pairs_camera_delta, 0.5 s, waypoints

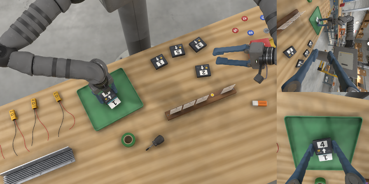R -144 13 1342, 9 37 92, 78 -60 16, 64. L 306 -136 1097, -84 -6 54, -42 -57 -71, 35. Camera 1257, -10 -37 -92

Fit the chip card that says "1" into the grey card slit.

R: position x=+1 y=+3 z=+8 rotation rx=+0.0 ry=+0.1 rz=+0.0 grip=-10
